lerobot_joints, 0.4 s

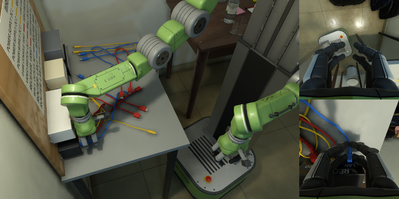R joints -6 39 17 38 145 113 72, 656 -133 38, 2 3 -100, 22 97 3, 0, tips 19 -7 146, 18 9 146, -18 13 146, -18 -11 145. L joints 1 -62 64 104 131 133 -70, 278 198 51, 0 -1 -100, 94 -35 0, 20, tips 18 18 147, 18 -18 147, -18 -18 147, -18 18 147. Torso joints 696. Base. Camera 708 364 841, -34 -53 -78, -84 54 0
{"right_j1.pos": -5.7, "right_j2.pos": 38.9, "right_j3.pos": 17.1, "right_j4.pos": 37.8, "right_j5.pos": 144.6, "right_j6.pos": 112.9, "right_j7.pos": 71.5, "right_grip.pos": 0, "right_thumb_x.pos": 18.7, "right_thumb_y.pos": -7.1, "right_thumb_z.pos": 146.3, "right_index_x.pos": 18.4, "right_index_y.pos": 8.7, "right_index_z.pos": 146.4, "right_middle_x.pos": -18.4, "right_middle_y.pos": 13.4, "right_middle_z.pos": 145.7, "right_ring_x.pos": -18.4, "right_ring_y.pos": -11.0, "right_ring_z.pos": 145.1, "left_j1.pos": 0.5, "left_j2.pos": -62.3, "left_j3.pos": 63.8, "left_j4.pos": 103.9, "left_j5.pos": 131.4, "left_j6.pos": 132.9, "left_j7.pos": -70.1, "left_grip.pos": 16, "left_thumb_x.pos": 18.4, "left_thumb_y.pos": 18.1, "left_thumb_z.pos": 146.7, "left_index_x.pos": 18.4, "left_index_y.pos": -17.6, "left_index_z.pos": 146.7, "left_middle_x.pos": -18.4, "left_middle_y.pos": -17.8, "left_middle_z.pos": 146.7, "left_ring_x.pos": -18.4, "left_ring_y.pos": 17.7, "left_ring_z.pos": 146.6, "t1.pos": 695.6, "forward.pos": 0.0, "left.pos": 0.0, "turn_left.pos": 0.0}

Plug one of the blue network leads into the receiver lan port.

{"right_j1.pos": -5.7, "right_j2.pos": 38.8, "right_j3.pos": 17.1, "right_j4.pos": 37.9, "right_j5.pos": 144.6, "right_j6.pos": 112.9, "right_j7.pos": 71.6, "right_grip.pos": 21, "right_thumb_x.pos": 18.7, "right_thumb_y.pos": -20.1, "right_thumb_z.pos": 146.6, "right_index_x.pos": 18.4, "right_index_y.pos": 21.3, "right_index_z.pos": 146.2, "right_middle_x.pos": -18.4, "right_middle_y.pos": 21.1, "right_middle_z.pos": 147.0, "right_ring_x.pos": -18.4, "right_ring_y.pos": -21.3, "right_ring_z.pos": 146.3, "left_j1.pos": 0.5, "left_j2.pos": -62.3, "left_j3.pos": 63.8, "left_j4.pos": 103.9, "left_j5.pos": 131.4, "left_j6.pos": 132.9, "left_j7.pos": -70.1, "left_grip.pos": 16, "left_thumb_x.pos": 18.4, "left_thumb_y.pos": 17.5, "left_thumb_z.pos": 146.7, "left_index_x.pos": 18.4, "left_index_y.pos": -18.3, "left_index_z.pos": 147.2, "left_middle_x.pos": -18.4, "left_middle_y.pos": -17.4, "left_middle_z.pos": 147.1, "left_ring_x.pos": -18.4, "left_ring_y.pos": 18.3, "left_ring_z.pos": 147.0, "t1.pos": 695.6, "forward.pos": 0.0, "left.pos": 0.0, "turn_left.pos": 0.0}
